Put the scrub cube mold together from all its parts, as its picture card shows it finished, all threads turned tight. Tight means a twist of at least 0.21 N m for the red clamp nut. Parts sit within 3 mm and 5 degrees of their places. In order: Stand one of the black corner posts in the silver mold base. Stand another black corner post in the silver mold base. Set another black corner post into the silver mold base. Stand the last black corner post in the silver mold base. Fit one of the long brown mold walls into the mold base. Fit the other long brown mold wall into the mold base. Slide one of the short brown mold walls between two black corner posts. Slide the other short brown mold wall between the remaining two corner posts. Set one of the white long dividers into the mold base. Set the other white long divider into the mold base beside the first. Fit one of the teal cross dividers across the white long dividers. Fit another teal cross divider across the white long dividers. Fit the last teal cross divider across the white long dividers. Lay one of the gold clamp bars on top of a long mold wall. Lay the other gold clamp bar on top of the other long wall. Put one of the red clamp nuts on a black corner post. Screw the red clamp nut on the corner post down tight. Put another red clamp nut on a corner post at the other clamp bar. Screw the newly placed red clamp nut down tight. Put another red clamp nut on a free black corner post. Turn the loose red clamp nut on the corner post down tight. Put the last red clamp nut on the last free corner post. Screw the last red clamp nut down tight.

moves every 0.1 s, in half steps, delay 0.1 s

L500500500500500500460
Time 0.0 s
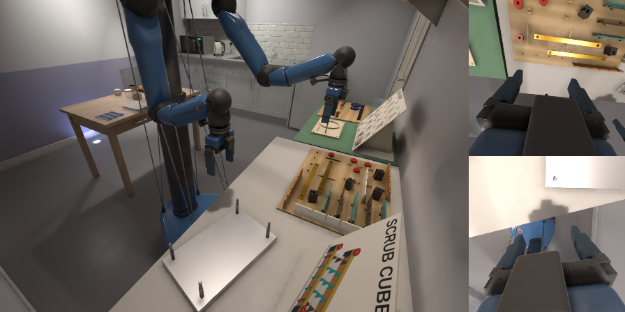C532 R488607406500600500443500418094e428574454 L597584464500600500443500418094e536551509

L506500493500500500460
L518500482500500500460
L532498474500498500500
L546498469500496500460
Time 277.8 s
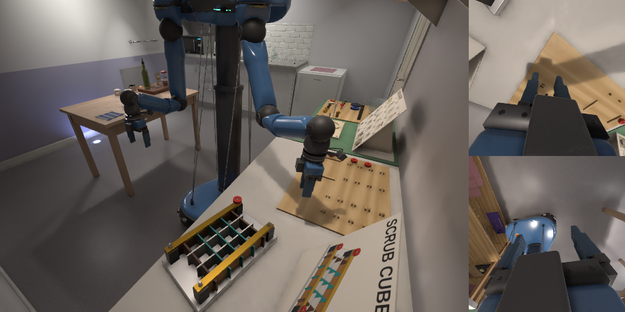C532 R381632493500600500410500544094e419599558 L562621392500600500506500600034e535583464

L600498543501444498500
L595498546501444498500
L592500551501444498500
L590500557500446500500
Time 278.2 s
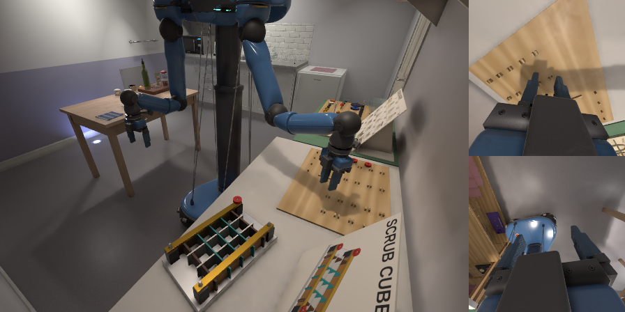C532 R381632493500600500410500544094e419599558 L584621401500600500463500593034e545582467

L589500561500446500500
L586498564501444498500
L580498569501444498500
L577500574500444500500
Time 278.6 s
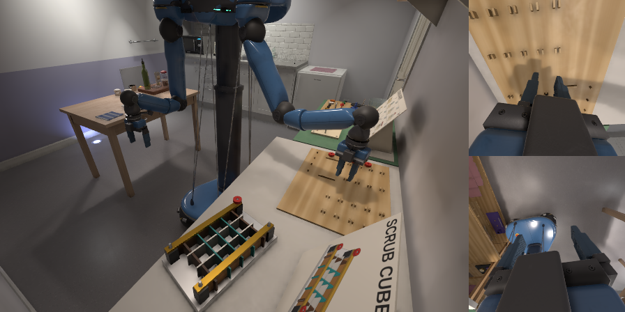C532 R381632493500600500410500544094e419599558 L604621414500600500428500569034e553581472

L573500579500444500500
L568498582500444500500
L564498583500446500500
L556500580500448500500
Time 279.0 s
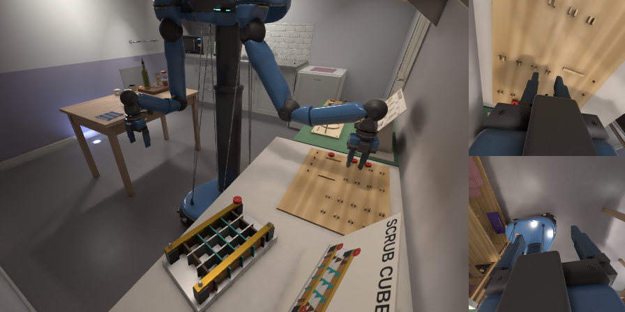C532 R381632493500600500410500544094e419599558 L620621431500600499405500532034e560581479

L548500574502454499500
L534500555502466499500
L522500540500476500500
L521500537500478500500
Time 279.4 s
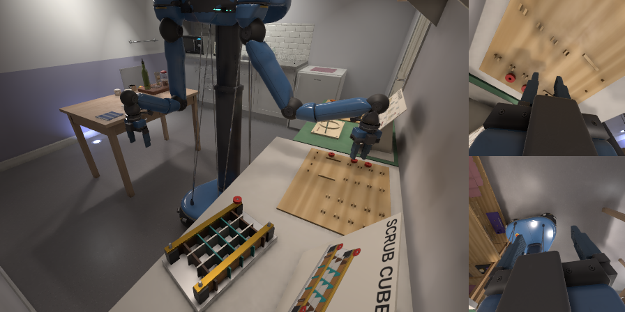C532 R381632493500600500410500544094e419599558 L631621447500600500400500498034e564581486

L523502542500474500500
L533510559500464500500
L539518574500458500500
L537530569500462500500
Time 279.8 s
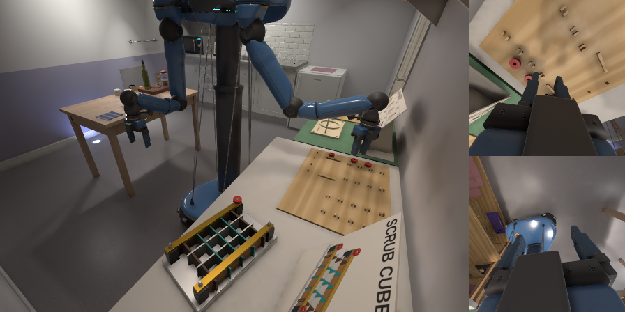C532 R381632492500600500410500544094e419599558 L637622457500600499403500476034e567581490

L530542554500470500500
L519550535502484499500
L510548517
L502534507500500500500
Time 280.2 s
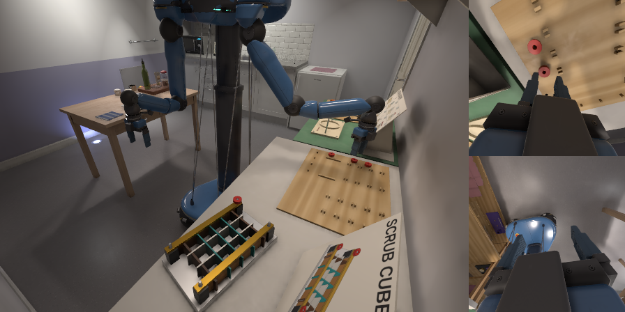C532 R381632493500600500410500544094e419599558 L644631469500600500411500455034e569581495

L499518502
L500506500
hold
hold
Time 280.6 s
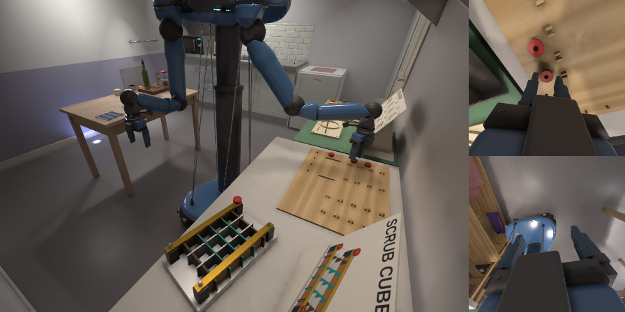C532 R381632493500600500410500544094e419599558 L644636470500600500411499455034e569581496

L501510498
L502520499501500498500
L502522501
L500520500
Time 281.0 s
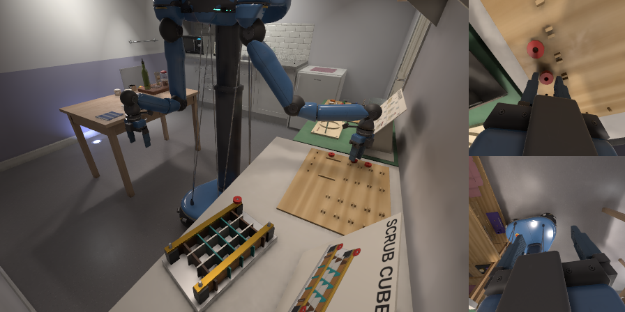C532 R381632493500600500410500544094e419599558 L644638470500600500411500455034e569581496

L500512500
L500504500
hold
L500500500500500500466
hold
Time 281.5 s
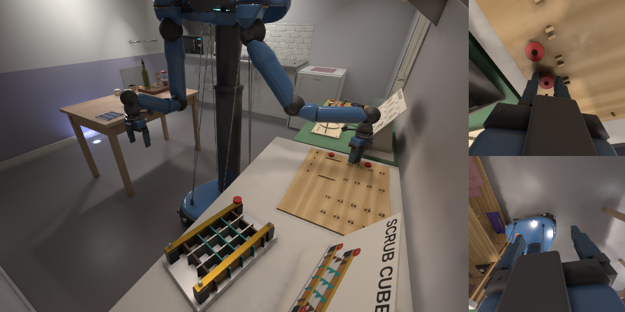C532 R381632493500600500410500544094e419599558 L644641470500600500411500455034e569581496

L500500500
hold
hold
hold
L498488499
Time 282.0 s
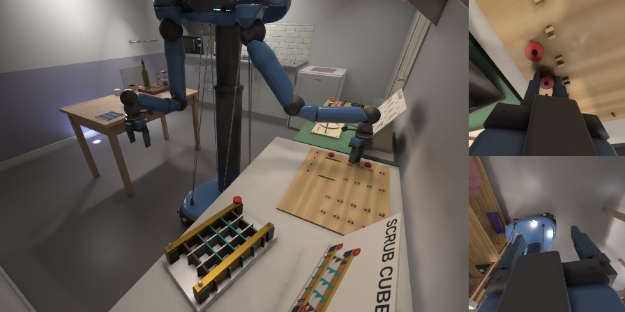C532 R381632493500600500410500544094e419599558 L644641469500600500411500455028e569581496

L495474496
L483470485500498500500
L468472472500492500500
L450478455500476500500
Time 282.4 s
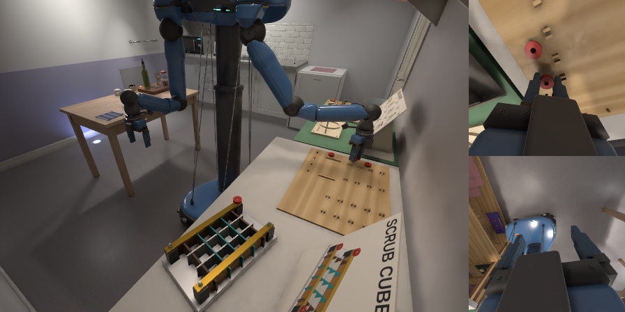C532 R381632493500600500410500544094e419599558 L643637468501600500411500455028e567582495

L436482440499464502500
L428486432499458502500
L424490431499456502500
L422492430500454500500
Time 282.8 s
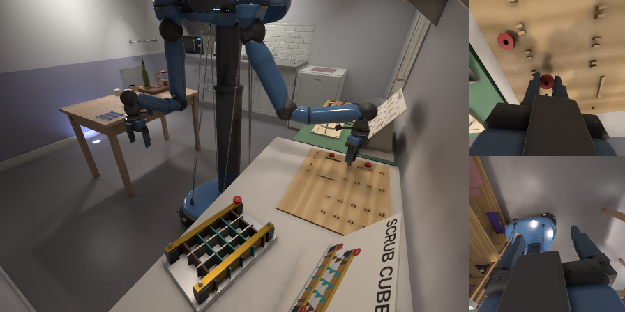C532 R381632493500600500410500544094e419599558 L630633456501600500424500434028e559586492

L423490428500454500500
L425490429499454502500
L425490429498454501500
L424490431498454501500
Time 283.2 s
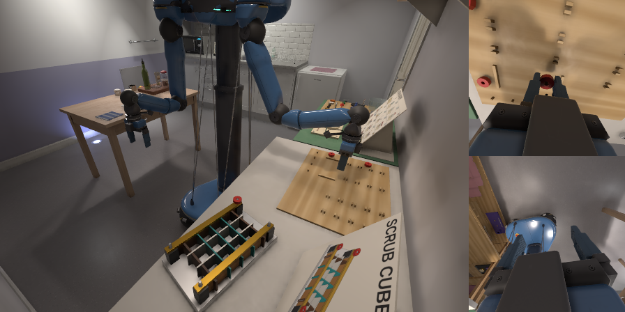C532 R381632493500600500410500544094e419599558 L612631440501600501452501413028e550589488

L422490430499454502500
L423490428500454500500
L425490429500452500500
L425490429499452502500
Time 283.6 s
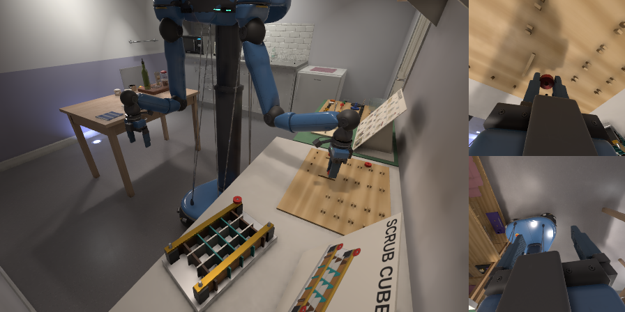C532 R381632493500600500410500544094e419599558 L595629425501600500485500401028e544590483

L425490429498454501500
L424490431498454499500
L424490431500454500500
L425490429499454502500
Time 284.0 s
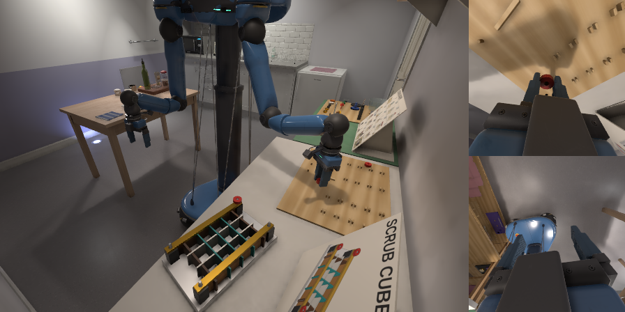C532 R381632493500600500410500544094e419599558 L580627411500600500516500401028e539588476

L424490431499454502500
L424490431498454499500
L425490429498454499500
L423488428499454502500
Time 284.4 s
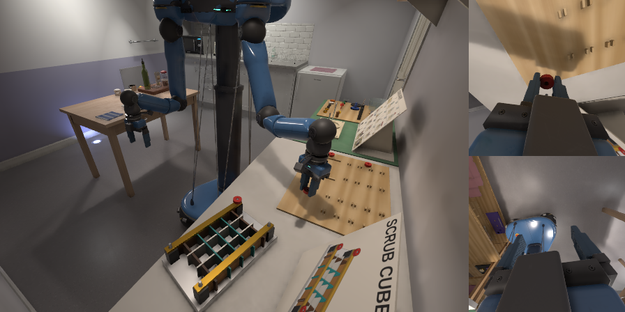C532 R381632493500600500410500544094e419599558 L561625393501600500553500415028e534584466

L424488431499454502500
L424490431498454499500
L425490429498454499500
L426490431499456502500
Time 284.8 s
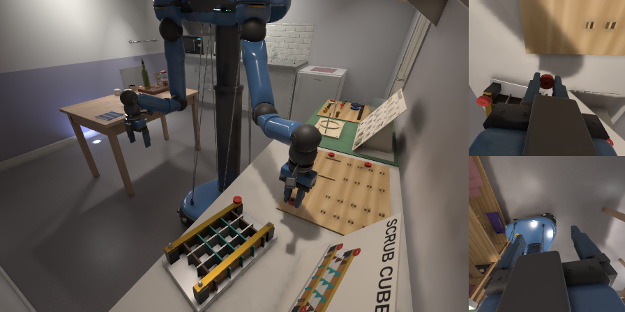C532 R381632493500600500410500544094e419599558 L544623378500600500579500438028e529577455

L431490437499458502500
L444490449498470499500
L459492461498482499500
L476496476
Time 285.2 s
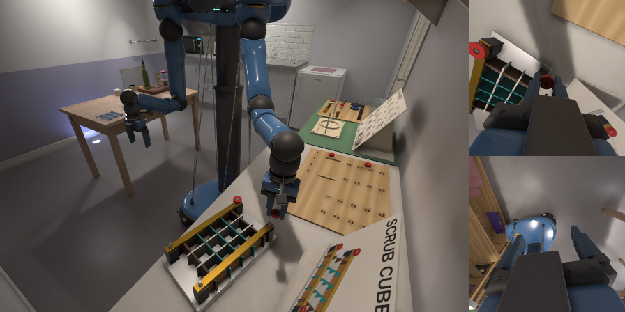C532 R381632492500600500410500544094e419599558 L529621364500600500593500464028e523566443

L487496488
L495498496
hold
hold
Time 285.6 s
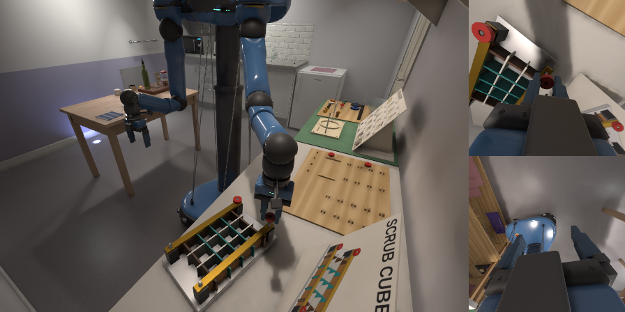C532 R381632493500600500410500544094e419599558 L525620360500600500595500467028e521562440

L500502500
L498506499502500501500
L499508498
L499506498
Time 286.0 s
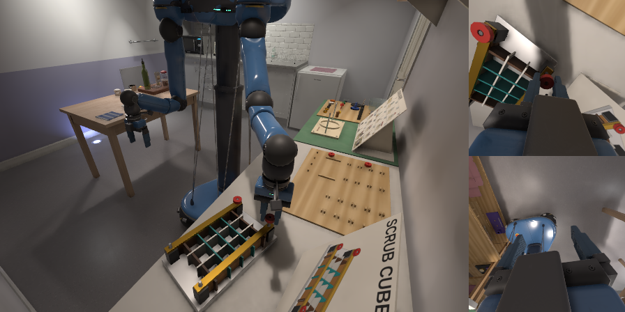C532 R381632493500600500410500544094e419599558 L525621360500600500594500467028e521562440

L500506500
L499506502
L499506502
L500508500
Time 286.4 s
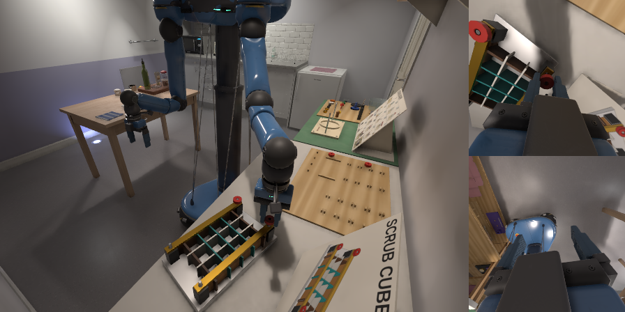C532 R381632493500600500410500544094e419599558 L525623360500600501594500467028e521561439

L500508500
L500512500
L500516500
L501510498
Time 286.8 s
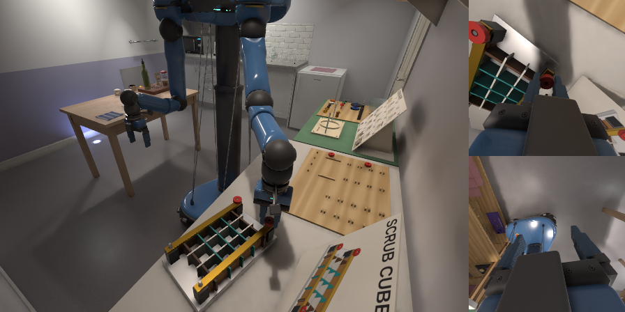C532 R381632493500600500410500544094e419599558 L525625360500600501594500467028e521561439

L500504500
hold
hold
L500502500500542500500
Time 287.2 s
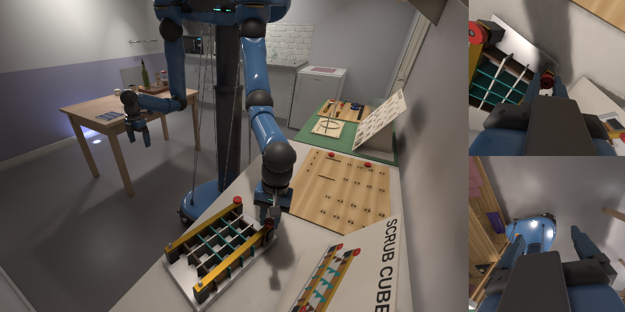C532 R381632493500600500410500544094e419599558 L525626360500600501595500467028e521561439

L500502500500586500500
L498502499499602502500
L498502499499602502500
L498502499499604502500
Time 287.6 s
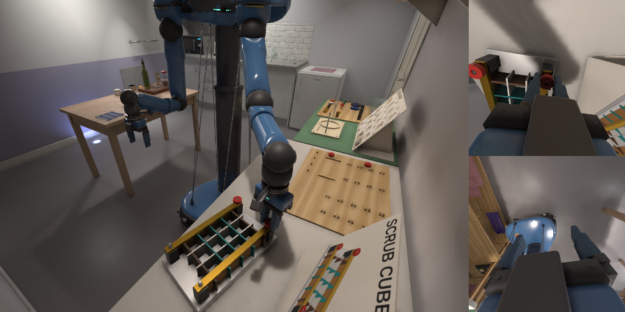C532 R381632493500600500410500544094e419599558 L525626360500600501559501419028e521561439

L498502499499604502500
L498502499499604502500
L498502499499604502500
L498502499499604502500
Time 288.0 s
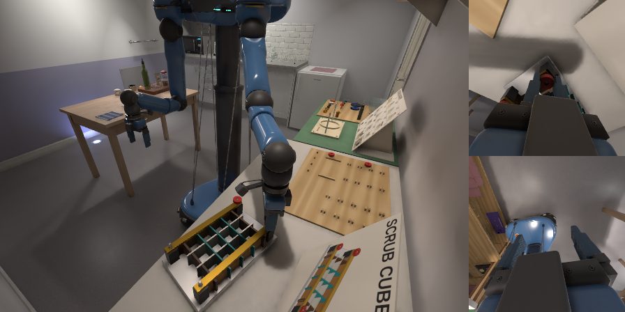C532 R381632493500600500410500544094e419599558 L525626360500600500485500401028e521561439

L500502500499604502500
L500502500501604502500
L498502499501604502500
L498502499499602502500
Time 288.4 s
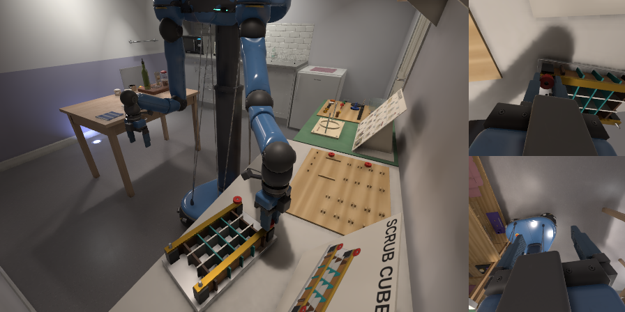C532 R381632493500600500410500544094e419599558 L525626360500600501419500441028e521561439

L500502500500602500500
L500502500500602500500
L500502500499602502500
L500502500499602502500
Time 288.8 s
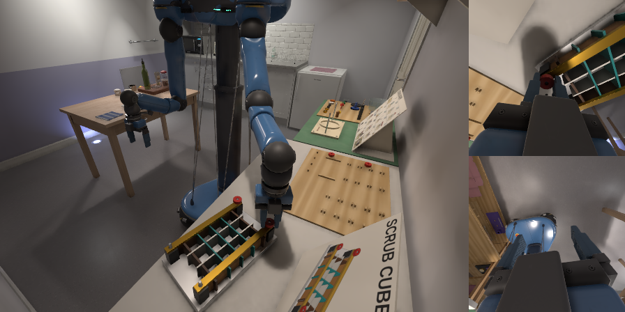C532 R381632493500600500410500544094e419599558 L525626360500600500400500505028e521561439

L500502500499604502500
L500502500502604501500
L500502500502602501500
L500502500499602502500
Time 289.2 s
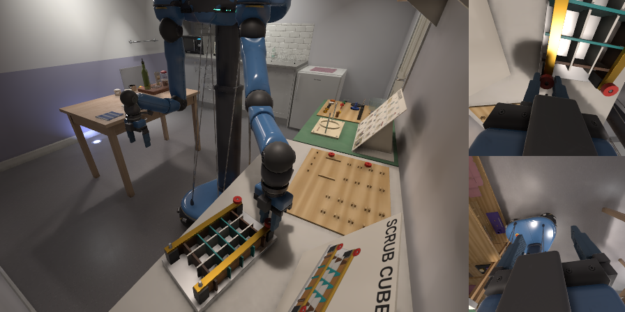C532 R381632493500600500410500544094e419599558 L525626360500600500441500580028e521561439

L500502500501602502500
L500502500502602501500
L500502500500604500500
L500502500500604500500
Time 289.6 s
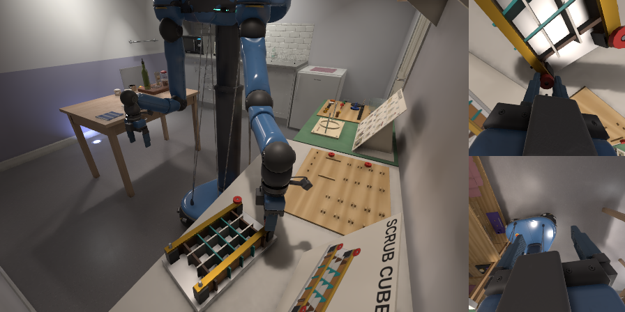C532 R381632493500600500410500544094e419599558 L525626360500600500514500599028e521561439

L500502500500602500500
L500502500500602500500
L500502500502598501500
L500502500502578501500
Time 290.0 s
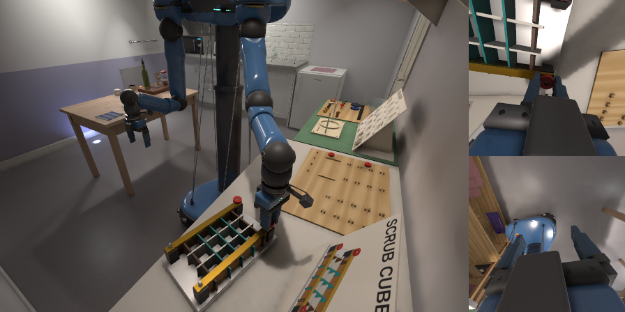C532 R381632493500600500410500544094e419599558 L525626360500600500580500560028e521562440

L500502500500554500510
L500502500500528500508
hold
hold
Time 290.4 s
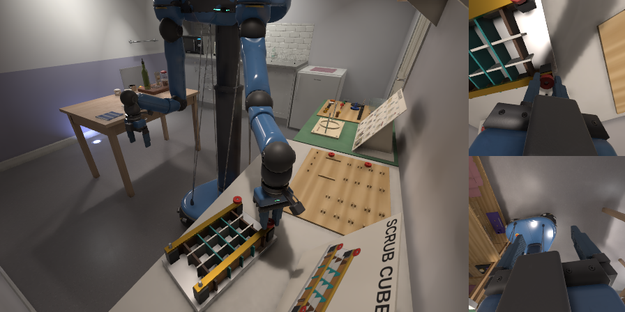C532 R381632493500600500410500544094e419599558 L525626360500600500595500530028e521562440

hold
L501498498500500500500
L500498500500492500500
L500498500500454500500
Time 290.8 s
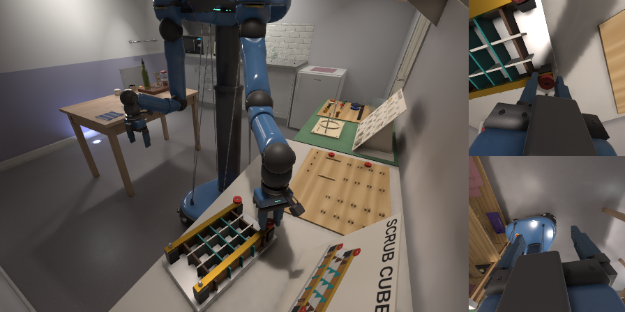C532 R381632493500600500410500544094e419599558 L525626360500600501595500531036e521561439

L500500500500414500500
L500500500500396500500
L500500500500392500500
L500500500500392500500
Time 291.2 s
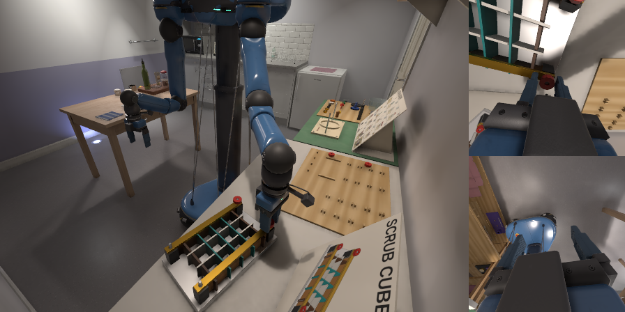C532 R381632493500600500410500544094e419599558 L525626360500600501558500582036e521561439

L499500502500392500500
L499498502500392500500
L500498500501394498500
L500500500501392498500
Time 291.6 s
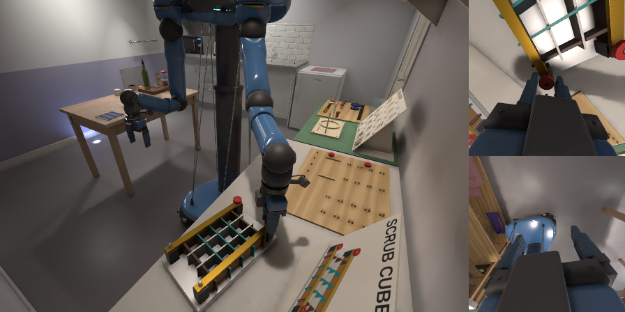C532 R381632493500600500410500544094e419599558 L525626360500600500480500598036e521561440

L500500500500392500500
L502500501500392500500
L502498501500392500500
L500498500500392500500
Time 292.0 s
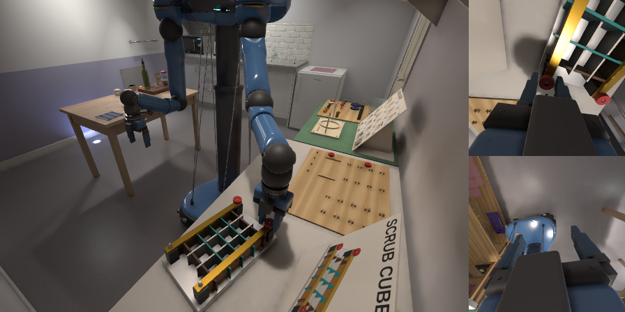C532 R381632493500600500410500544094e419599558 L525626360500600501414500552036e521561439

L499500502500392500500
L500500500500392500500
L500500500500392500500
L500498500500392500500
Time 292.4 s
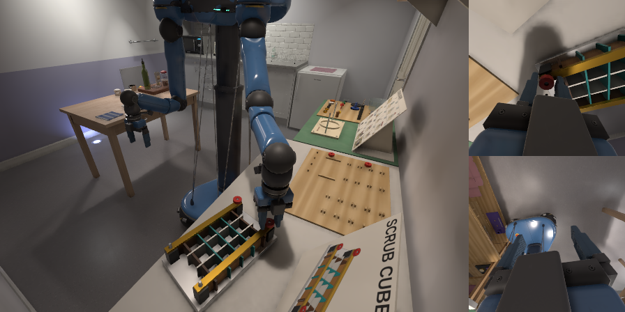C532 R381632493500600500410500544094e419599558 L525626360500600500404500472036e521561439

L499500502500392500500
L500500500500392500500
L500500500500392500500
L500498500500392500500
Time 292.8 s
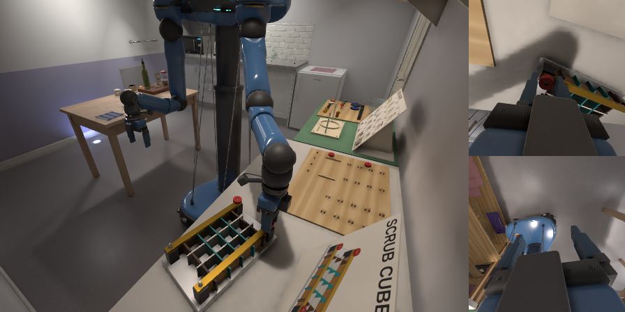C532 R381632493500600500410500544094e419599558 L525626360500600500456500410036e521561439

L500498500500396500500
L500498500500418500500
L500500500500446500500
L499500502500472500500
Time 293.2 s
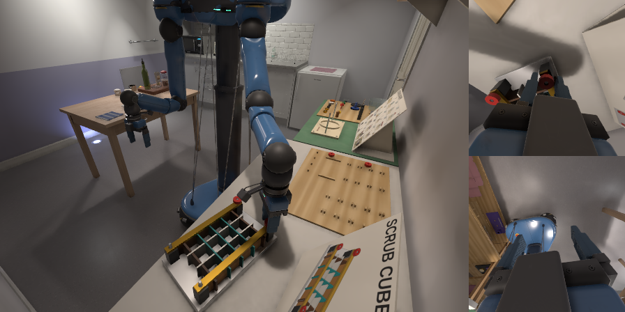C532 R381632493500600500410500544094e419599558 L525626360500600500522500403036e521561439

hold
hold
L500500500500502500464
hold
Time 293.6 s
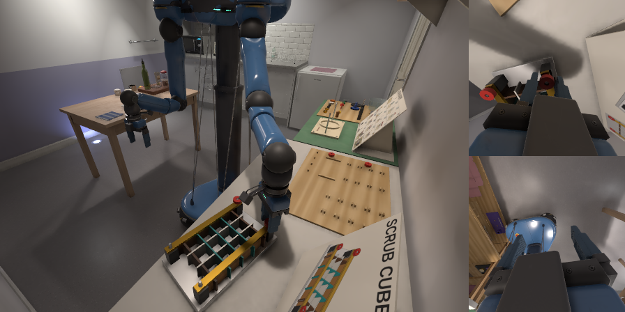C532 R381632493500600500410500544094e419599558 L525626360500600500530500405036e521562440

hold
hold
hold
hold
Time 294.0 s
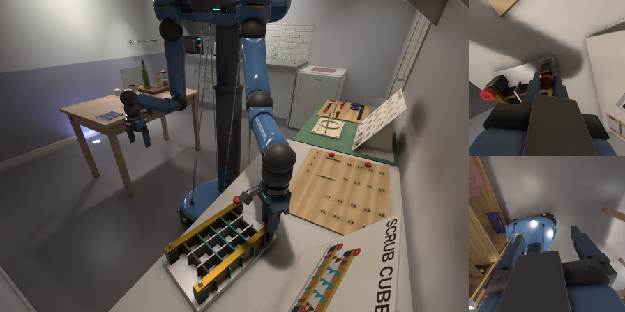C532 R381632493500600500410500544094e419599558 L525626360500600500529500404028e521562440

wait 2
L500498500500544500500
L500498500500590500500
L500498500500606500500
L500498500500608500500
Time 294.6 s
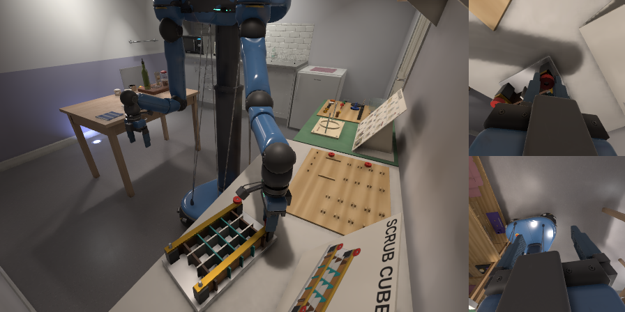C532 R381632493500600500410500544094e419599558 L525626360500600500507500400028e521561440

L500498500500610500500
L500498500500608500500
L500498500500608500500
L500498500500608500500
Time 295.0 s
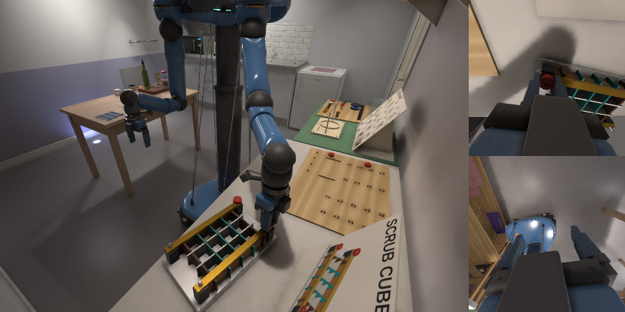C532 R381632493500600500410500544094e419599558 L525626360500600501424500435028e521561440

L500498500500608500500
L500498500499608502500
L500498500499608502500
L500498500500608500500
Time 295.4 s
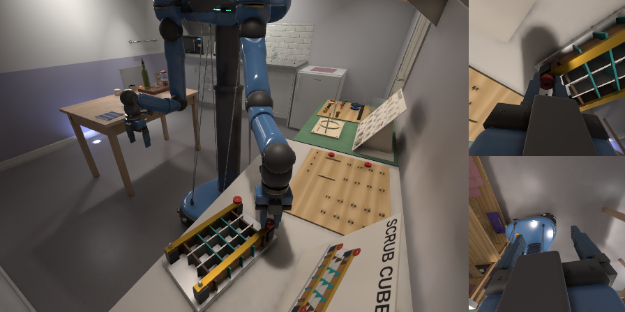C532 R381632493500600500410500544094e419599558 L525626360500600500401500511028e521562440

L500498500502608501500
L498498499501608502500
L498498499499608502500
L500498500499608502500
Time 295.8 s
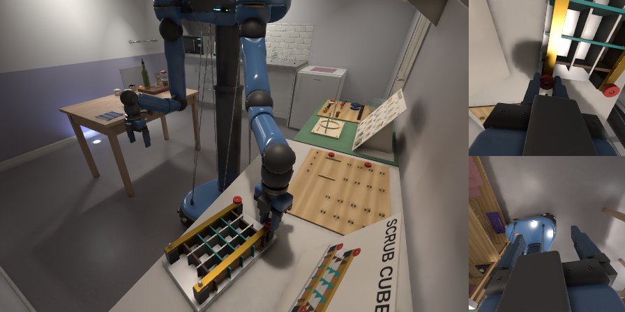C532 R381632493500600500410500544094e419599558 L525626360500600500441500581028e521561439

L500498500501608502500
L500498500502608501500
L498498499500610500500
L498498499500610500500
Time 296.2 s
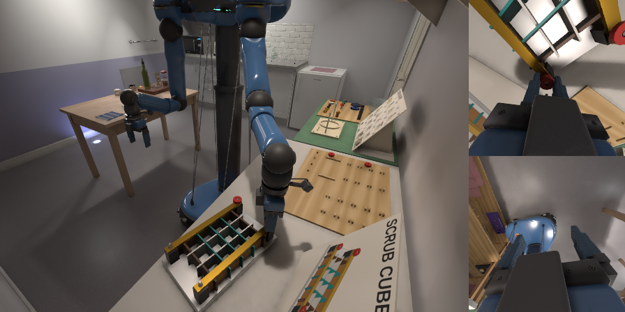C532 R381632493500600500410500544094e419599558 L525627360500600500509500600028e521561439

L500498500500608500500
L500498500500604500500
L500498500500582500500
L500498500502554501510
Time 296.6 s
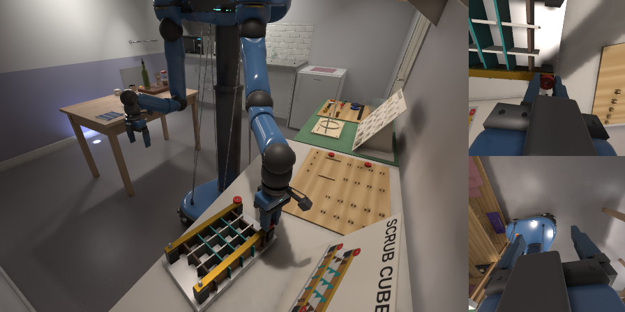C532 R381632493500600500410500544094e419599558 L525627360500600500585500553028e521561439

L500498500502528501508
hold
hold
L499500502500492500500
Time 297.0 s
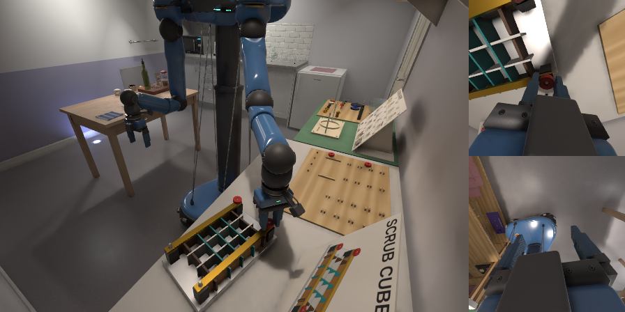C532 R381632493500600500410500544094e419599558 L525626360500600501596500529036e521561439

L499502502500454500500
L499502502500414500500
L500500500500396500500
L500500500500392500500
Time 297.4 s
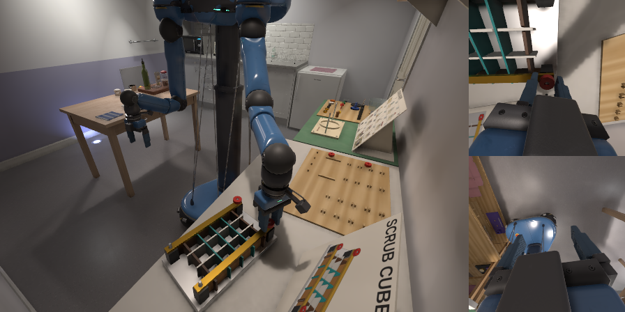C532 R381632493500600500410500544094e419599558 L525627360500600501580500560036e521561439

L500498500500392500500
L499498502500392500500
L499500502501392498500
L500500500501392498500
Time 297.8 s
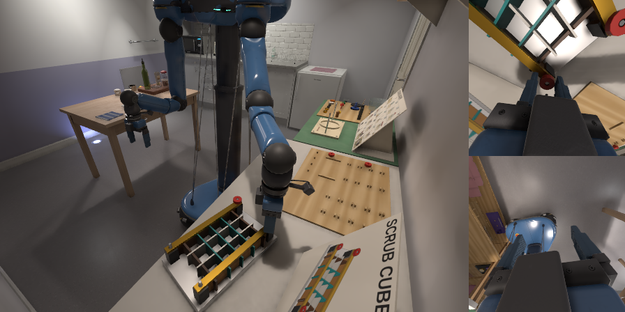C532 R381632493500600500410500544094e419599558 L525626360500600500510500599036e521561439

L500498500500392500500
L500500500500392500500
L500500500500392500500
L500498500500392500500
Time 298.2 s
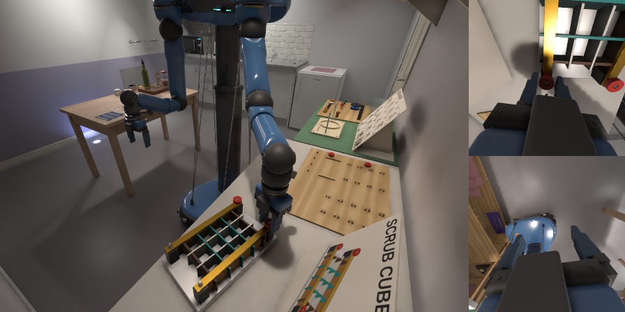C532 R381632493500600500410500544094e419599558 L525627360500600501434499575036e521561439

L501500502500392500500
L499500502500394500500
L500498500500394500500
L500498500500392500500
